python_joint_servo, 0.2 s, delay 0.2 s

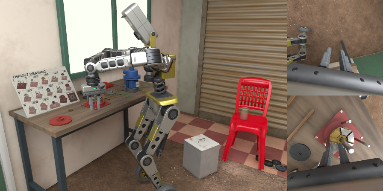R joints 84 61 -91 111 -87 84 -130, 391 -237 110, -9 12 -99, 1 99 12, 20. L joints 115 50 -123 83 -72 80 -63, 500 330 182, 0 0 -100, 100 1 0, 24. Torso joints 403. Base. Camera 709 1414 591, -38 -87 -31, -92 40 0
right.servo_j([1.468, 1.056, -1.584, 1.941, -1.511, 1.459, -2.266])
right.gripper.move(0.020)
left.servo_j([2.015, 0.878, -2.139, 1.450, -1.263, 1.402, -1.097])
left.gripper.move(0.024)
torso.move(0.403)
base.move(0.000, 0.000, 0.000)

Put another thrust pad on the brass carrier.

right.servo_j([1.399, 1.044, -1.613, 1.919, -1.572, 1.389, -2.276])
right.gripper.move(0.009)
